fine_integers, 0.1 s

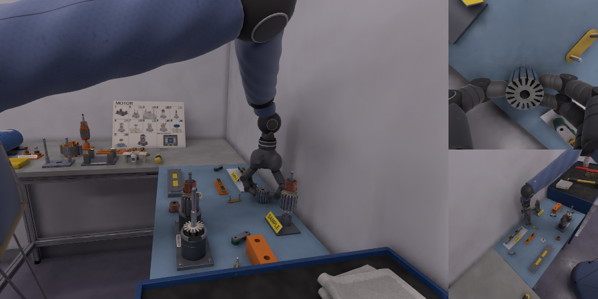R 876 -73 23, 0 0 -100, -50 86 0, 38, tips 0 -31 158, 15 30 160, -15 30 160. Base. Camera 373 -699 417, 46 84 -28, 88 -47 4
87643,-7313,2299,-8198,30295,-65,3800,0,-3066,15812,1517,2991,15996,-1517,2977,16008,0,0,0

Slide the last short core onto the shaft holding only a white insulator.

87262,-7525,4517,-8334,30269,-46,2327,0,-714,14603,1517,970,15077,-1517,955,15083,5,2,-2
